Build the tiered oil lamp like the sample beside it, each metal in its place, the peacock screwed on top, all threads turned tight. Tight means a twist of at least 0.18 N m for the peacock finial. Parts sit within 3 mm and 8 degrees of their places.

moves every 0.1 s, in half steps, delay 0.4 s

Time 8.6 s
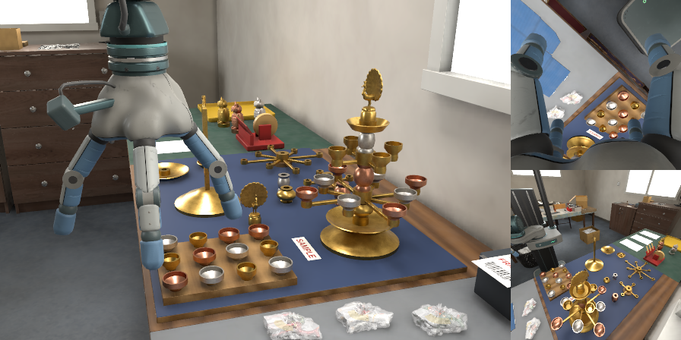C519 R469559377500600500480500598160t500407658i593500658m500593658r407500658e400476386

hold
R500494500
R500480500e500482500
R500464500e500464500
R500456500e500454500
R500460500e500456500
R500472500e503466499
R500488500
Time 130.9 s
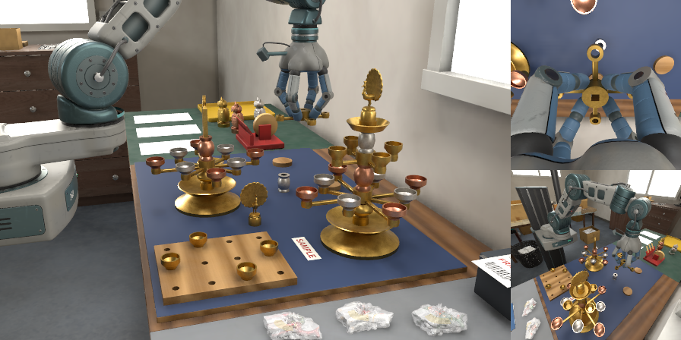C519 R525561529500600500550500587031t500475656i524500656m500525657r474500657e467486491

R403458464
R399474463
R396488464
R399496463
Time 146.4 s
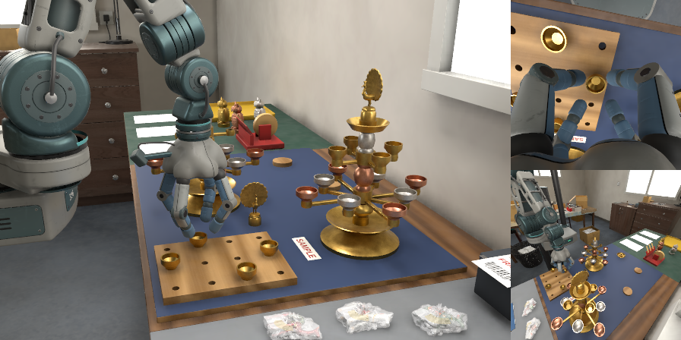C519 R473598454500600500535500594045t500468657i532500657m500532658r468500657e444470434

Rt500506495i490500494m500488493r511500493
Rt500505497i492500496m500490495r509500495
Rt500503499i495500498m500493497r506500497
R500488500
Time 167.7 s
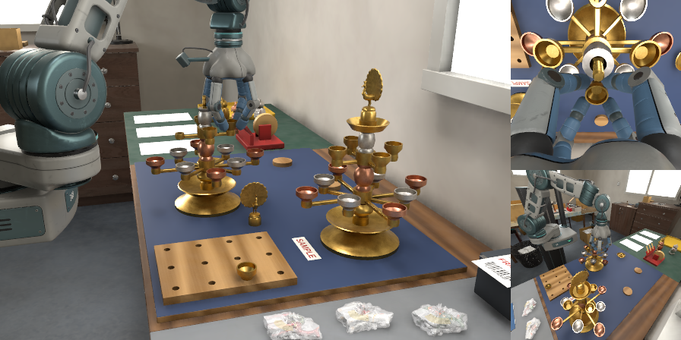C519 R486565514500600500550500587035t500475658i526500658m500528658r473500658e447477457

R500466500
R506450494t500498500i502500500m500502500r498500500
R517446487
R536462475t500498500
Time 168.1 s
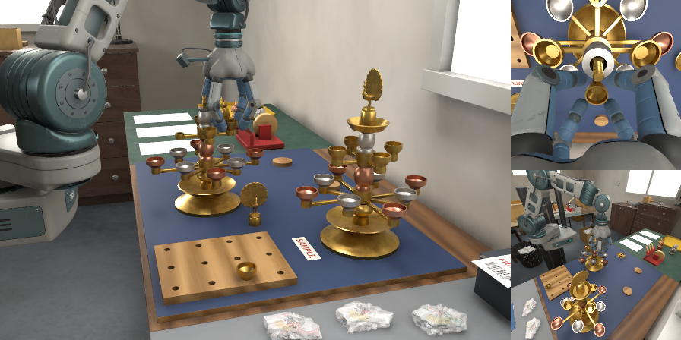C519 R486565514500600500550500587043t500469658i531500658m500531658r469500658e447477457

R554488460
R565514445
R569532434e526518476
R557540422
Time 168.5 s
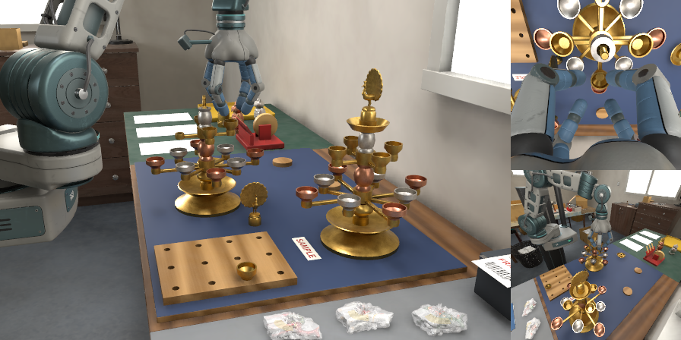C519 R488555512500600500550500587045t500468658i532500658m500532658r468500658e447475455

R538544411
R516544405
R498544401
R487542400
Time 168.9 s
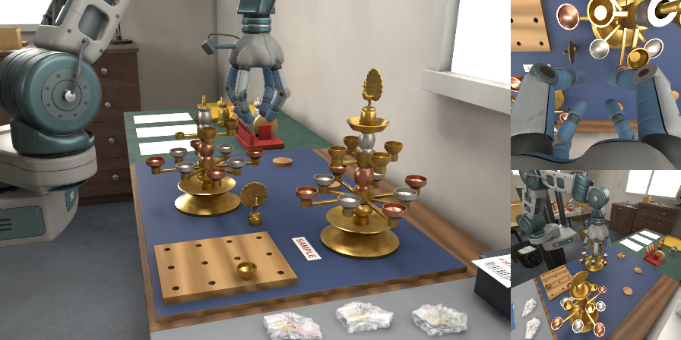C519 R502558500500600500550500586047t500467658i533500658m500533658r467500658e451477451

R484540400
R483542402
R483542402
R483542399
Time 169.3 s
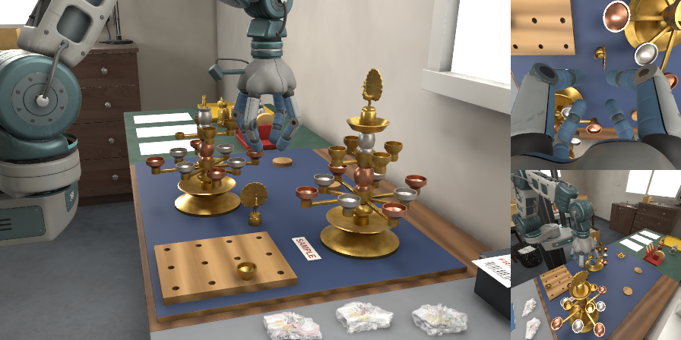C519 R504568479500600500550500587047t500467658i533500658m500533658r467500658e451477441

R484540400e482502455
R484540400e482506455
R483542402
R483542406
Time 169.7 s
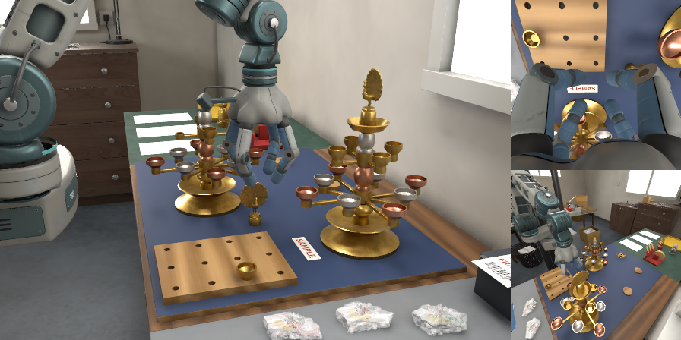C519 R501577459500600500550500587047t500467658i533500658m500533658r467500658e446476430

R485538415
R488536433
R494536459
R497528485
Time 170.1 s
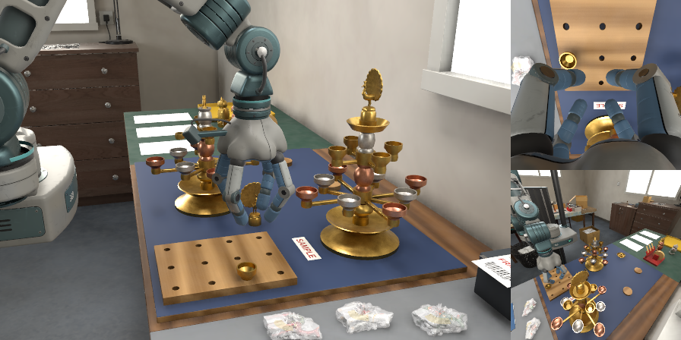C519 R497586437500600500550500587047t500467658i533500658m500533658r467500658e443477421

R500512496
hold
hold
hold
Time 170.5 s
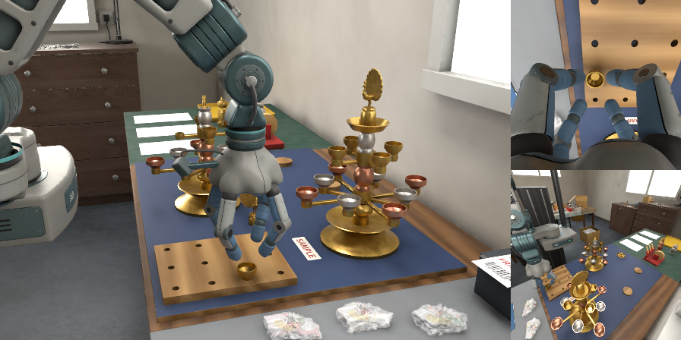C519 R495594426500600500550500587047t500467658i533500658m500533658r467500658e444478415

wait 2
R499520502
R499540502t500506500i493500500m500493500r508500500
R502550501t500513500i487500500m500487500r514500500
R502544501t500513500i487500500m500487500r514500500
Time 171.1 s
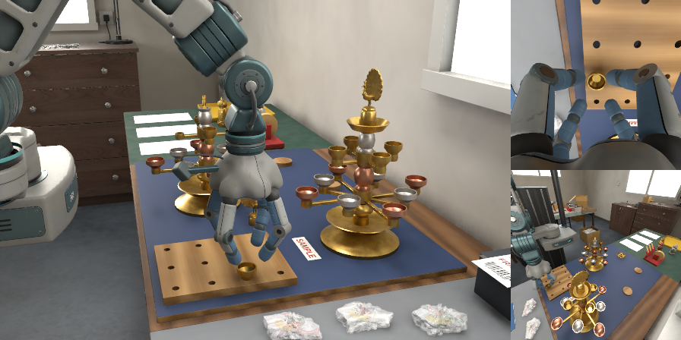C519 R495594425500600500550500587047t500467658i533500658m500533658r467500658e444479415

R499526502t500502499i496500498m500496498r504500498
Rt500503497i492500496m500493496r507500496
Rt500506496i488500494m500488494r512500494
Rt500508497i487500494m500487494r513500494
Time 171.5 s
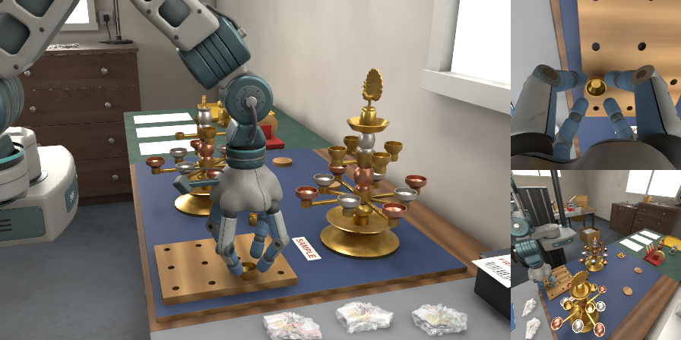C519 R495600425500600500550500587040t500470658i530500658m500530658r471500658e449482416

hold
R500488500
R500466500
R496444502
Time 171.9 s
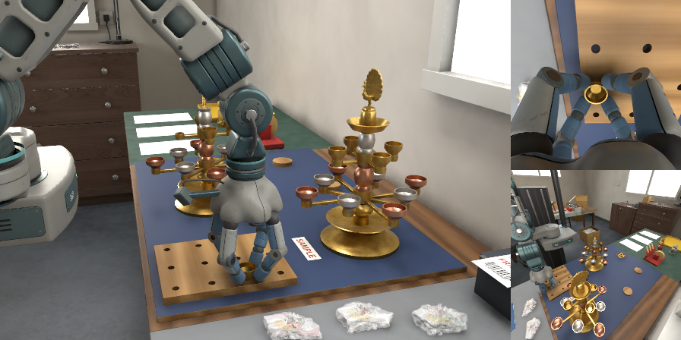C519 R495604426500600500550500586028t500476657i524500658m500524657r477500658e450483417

R486428508
R470428519
R449438535
R430452547
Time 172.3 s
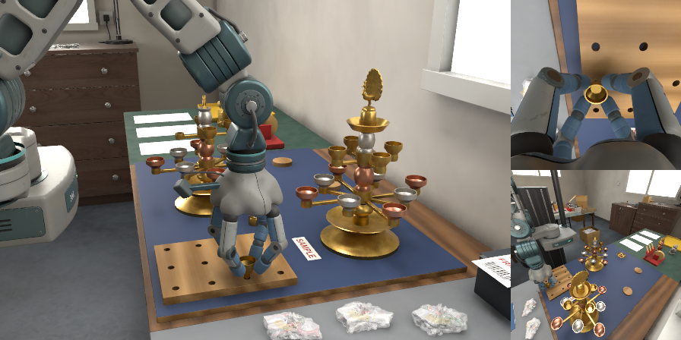C519 R495600426500600500550500586028t500477657i524500658m500524657r477500658e449482416

R422458554
R418458556
R417458558
R421460563
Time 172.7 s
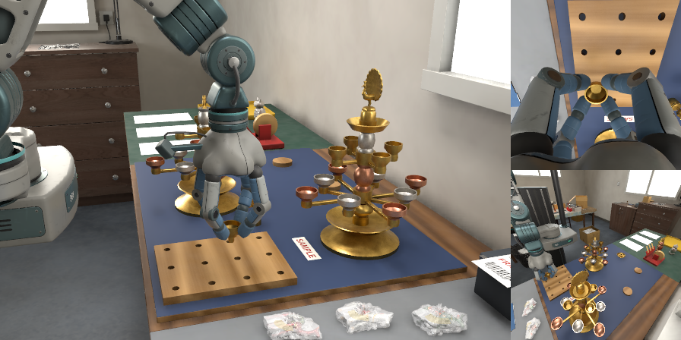C519 R487586431501600500550500587028t500477657i524500658m500524657r477500658e437474416

R429460570
R437460579e466496499
R446460587
R457460593
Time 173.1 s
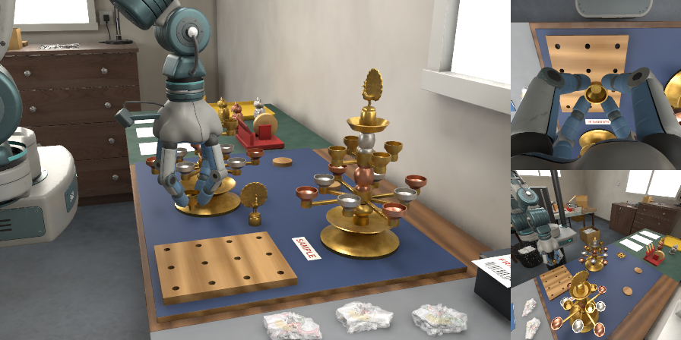C519 R470577443501600500550500586028t500477657i524500658m500524657r477500658e421468415

R474464599
R488466602
R499468604
R507470606
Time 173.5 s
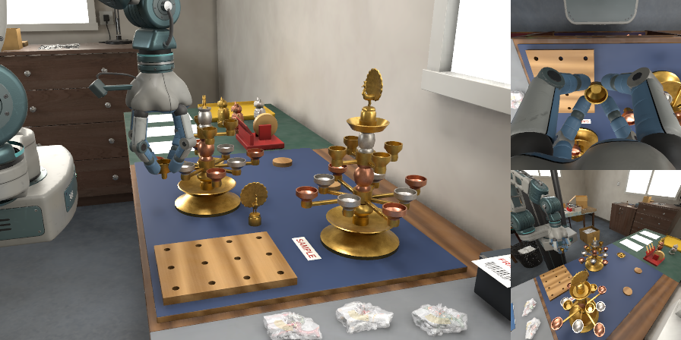C519 R457568460501600500550500586028t500477657i524500658m500524657r477500658e414467415

R512474605
R513474600
R512476593
R511482576
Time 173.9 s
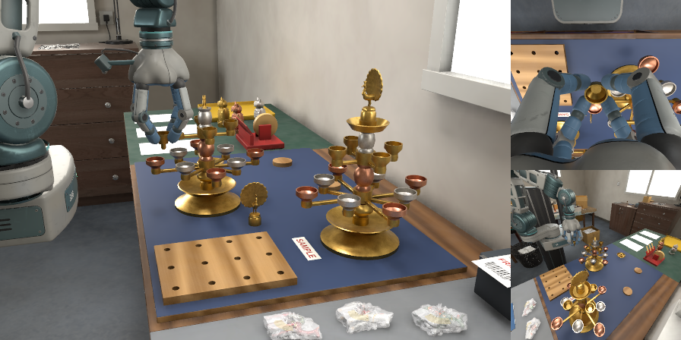C519 R455561481500600500550500586028t500477657i524500658m500524657r477500658e420467423

R506492552
R503498530
hold
hold
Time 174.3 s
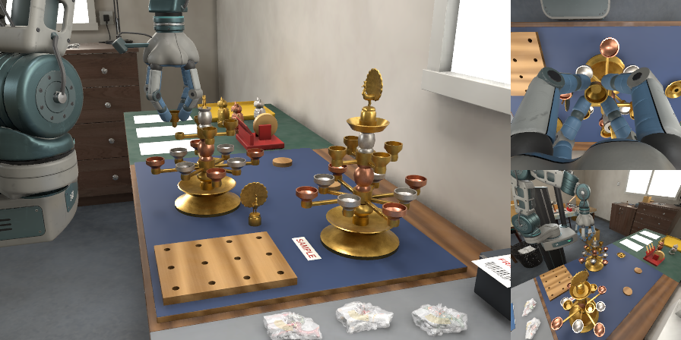C519 R458556502500600500550500586028t500477657i524500658m500524657r477500658e429469437

hold
R501512498
R501524498
R501532498
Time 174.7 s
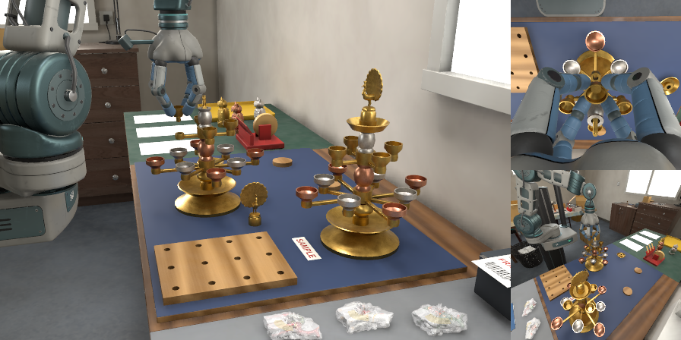C519 R459555507500600500550500586028t500477657i524500658m500524657r477500658e432471443

R500532500e499512509
R500528500
R501524498
R501514498
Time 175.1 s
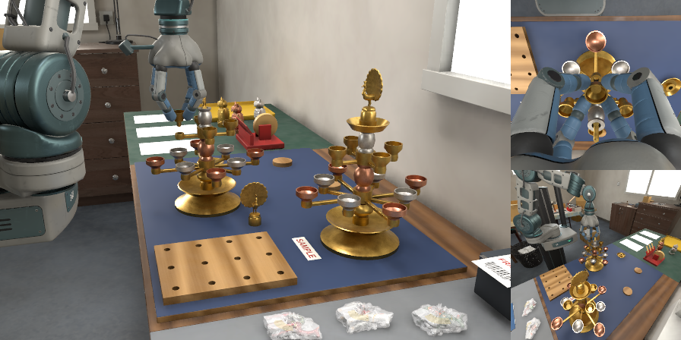C519 R459559507500600500550500586028t500477657i524500658m500524657r477500658e432471443

R500506500
hold
hold
hold
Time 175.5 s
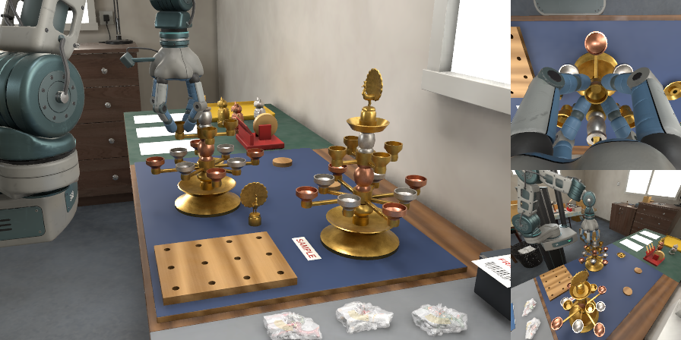C519 R459565507500600500550500587028t500477657i524500658m500524657r477500658e432473445

Rt500503498i493500497m500494497r506500497
Rt500499500i499500500m500499500r499500500
Rt500498500i502500500m500502500r498500500
Rt500496500i504500500m500504500r496500500
Rt500494500i506500500m500506500r494500500
hold
Ri503500500
Rm500501500
R500488500
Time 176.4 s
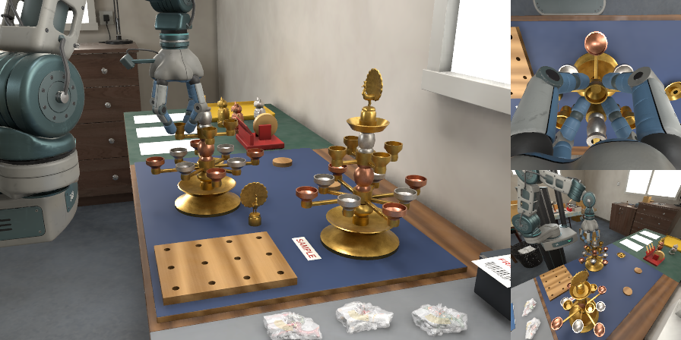C519 R459565507500600500550500587033t500474657i526500658m500526657r474500658e432473445

R500466500
R491456507t500488501i512500500m500512500r488500500
R478460517t500476501i524500500m500524500r476500500
R455474536t500477500i524500500m500524500r476500500
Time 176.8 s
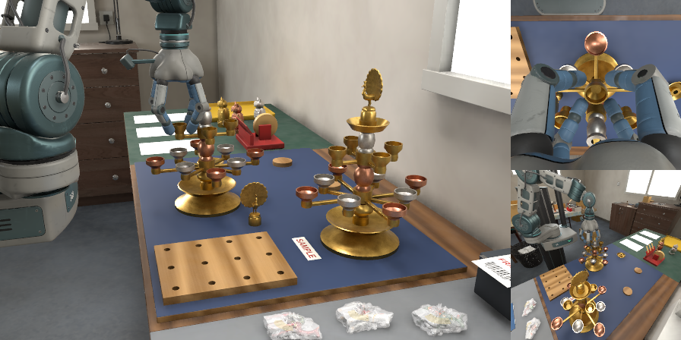C519 R459565507500600500550500587043t500469657i531500658m500531658r469500658e432473445

R434486554r484500499
R425500567i507500499
R434510577
R457524584
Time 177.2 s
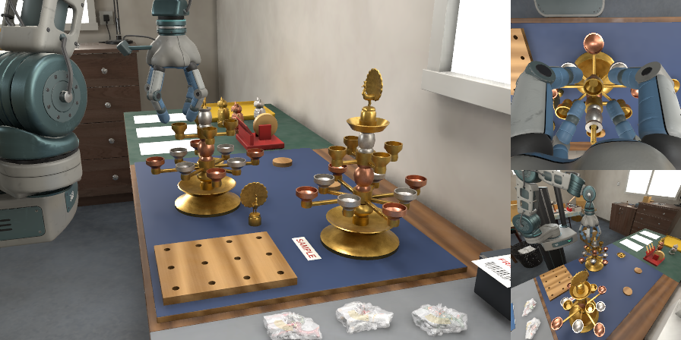C519 R457557508500600500550500586064t500457658i541500658m500541658r459500658e432472444

R489538589
R518550587e519544586
R539556583
R550558581
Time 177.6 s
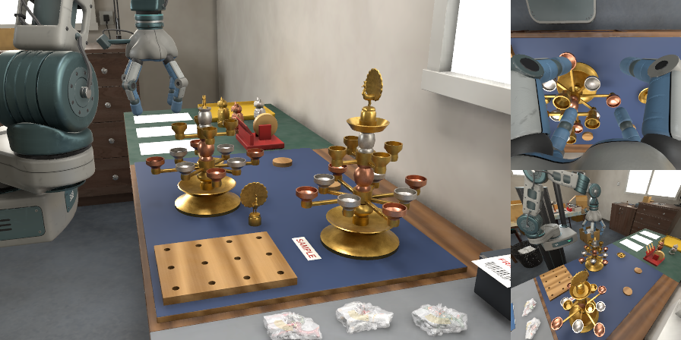C519 R444556520500600500550500586093t500443658i556500658m500556658r444500657e431473453

R554558581
R554558581
R553558580
R553558580
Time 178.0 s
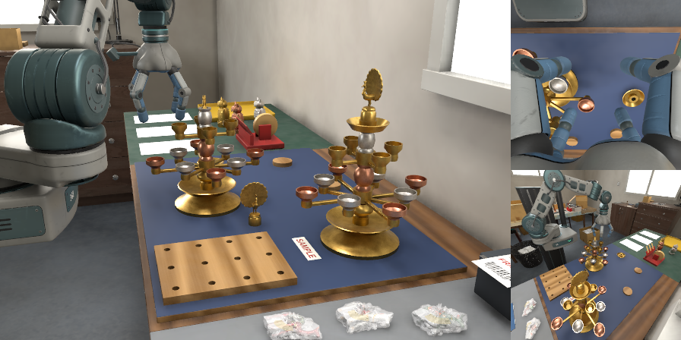C519 R443564538500600499550501586094t500443658i556500657m500556658r443500657e435481472

R554558581
R552556577
R546554571
R536550554
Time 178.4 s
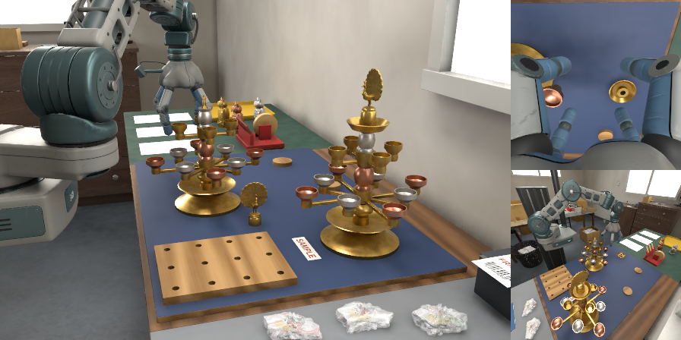C519 R455578557499600499550501586094t500443658i556500657m500556658r443500657e442493490

R523544532e511546529
R513532513e506530513
R506516501
hold
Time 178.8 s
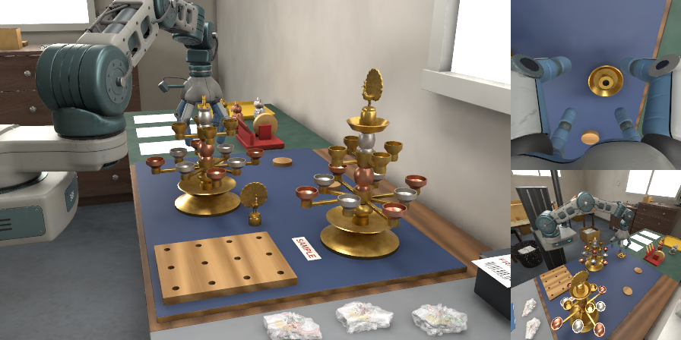C519 R465590573499600499550501586094t500443658i556500657m500556658r443500657e447505507

hold
hold
R502514501
R502528501
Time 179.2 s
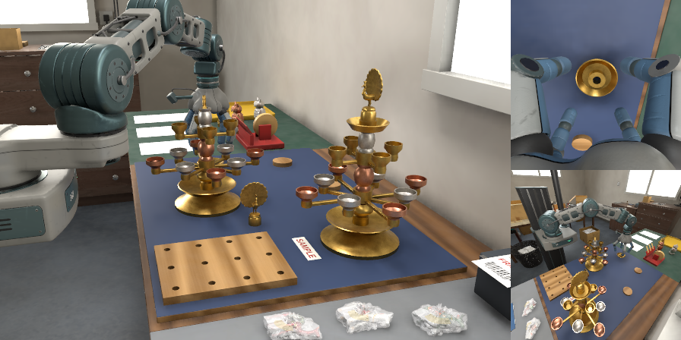C519 R468597578500600500550500587094t500443658i556500657m500556658r443500657e449512511

R502540501
R500544500t500506500i494500500m500494500r506500500
R500540500t500512500i488500500m500488500r512500500
R500530500t500512500i488500500m500488500r512500500
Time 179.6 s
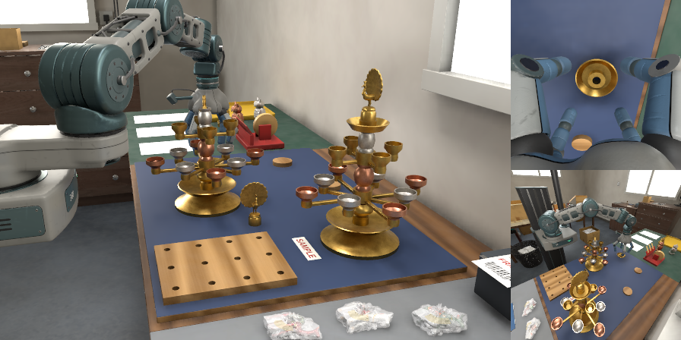C519 R468598578500600500550500587094t500443658i556500657m500556658r443500657e449512511

R500516500t500512500i488500500m500488500r512500500
R500506500t500502500i498500500m500497500r503500500
Rt500504499i493500499m500492498r506500499
Rt500508498i487500497m500486496r512500497
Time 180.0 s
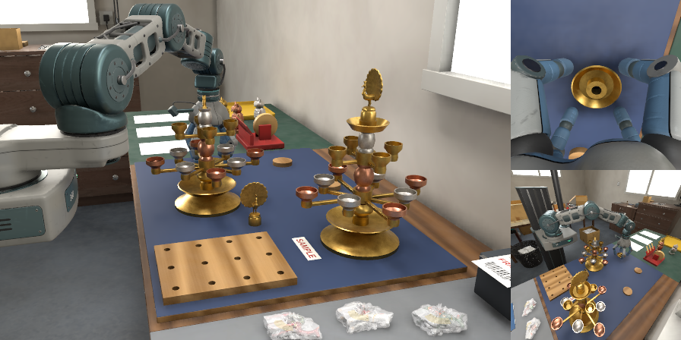C519 R469607578500600500550500587084t500449658i552500657m500552658r448500657e449516513

Rt500510497i484500496m500484495r514500496
R500488500
R500466500
R500434496
R502406489
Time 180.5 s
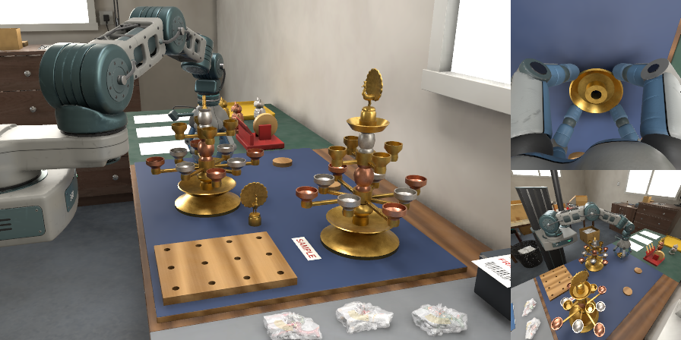C519 R469609578500600500550500587068t500457657i544500657m500544657r457500657e449517514

R502394480e498450468
R501394470
R503396460
R502400450
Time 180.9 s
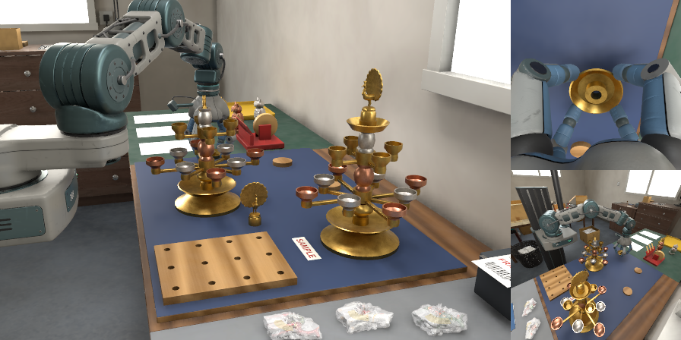C519 R469599578500600500550500587067t500457657i544500657m500543657r457500657e449513512

R503404444
R503406439
R504406438
R504406438e494460439
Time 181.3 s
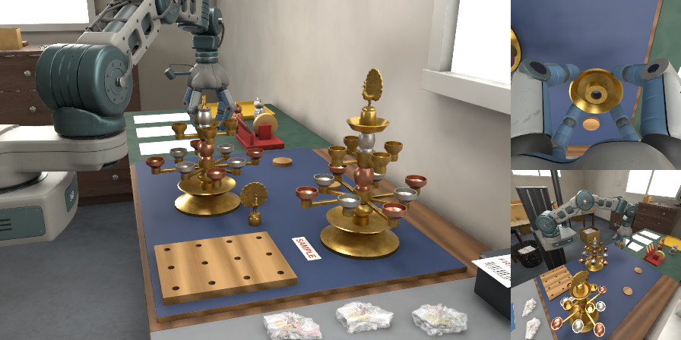C519 R469577571500600501550499586067t500457657i544500657m500543657r457500657e448502504

R504410435
R503416428
R505430417
R505448405
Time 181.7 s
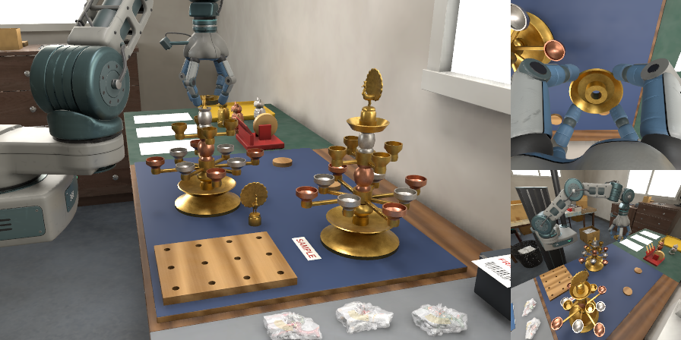C519 R470558558500600501550499587067t500457657i544500657m500543657r457500657e447490491

R505472396
R506492392
R506504395
R506510404
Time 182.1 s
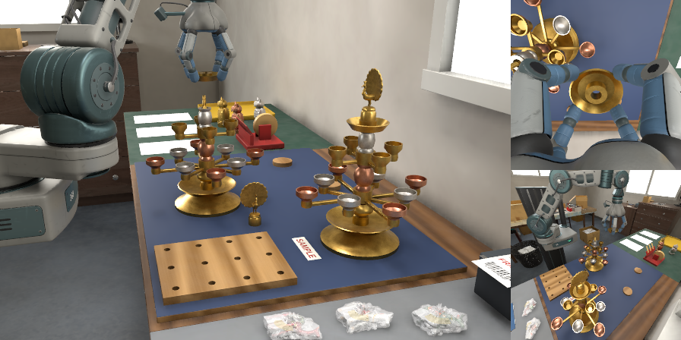C519 R471542542500600501550499586067t500457657i544500657m500543657r457500657e445481476

R505512424
R503514451
R502512478
R500506493
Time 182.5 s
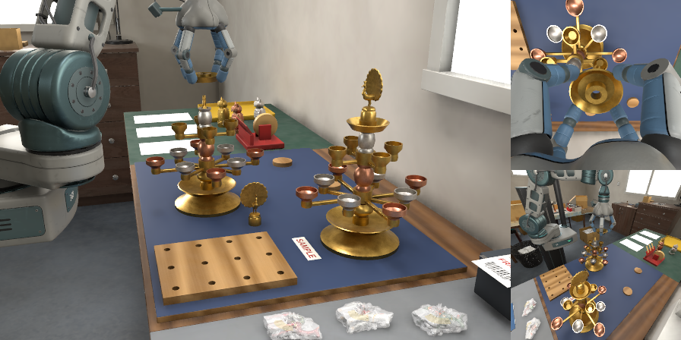C519 R472540522500600501550499587067t500457657i544500657m500543657r457500657e441474457

hold
hold
R500510500
R500522500
